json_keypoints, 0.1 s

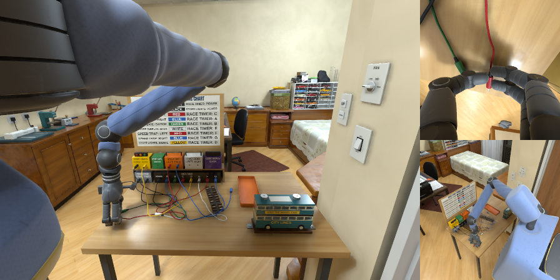R 536 -68 20, -2 7 -100, -99 -15 0, 3, tips 0 -14 158, 15 10 160, -15 13 161. Base. Camera -122 -425 556, 95 -4 -31, -5 -100 -2
{"arm": {"points": [538.1, -75.6, 139.4, 547.7, -65.9, 19.7, 524.8, -69.4, 19.8], "thumb": [0.0, -14.2, 158.3], "index": [15.2, 9.5, 160.0], "middle": [-15.2, 13.4, 160.7]}, "base": [0.0, 0.0, 0.000]}

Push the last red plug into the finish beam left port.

{"arm": {"points": [543.5, -83.9, 177.6, 551.9, -75.0, 57.8, 531.7, -76.2, 58.0], "thumb": [0.0, -6.2, 154.3], "index": [15.2, 3.6, 157.0], "middle": [-15.2, 5.4, 156.7]}}
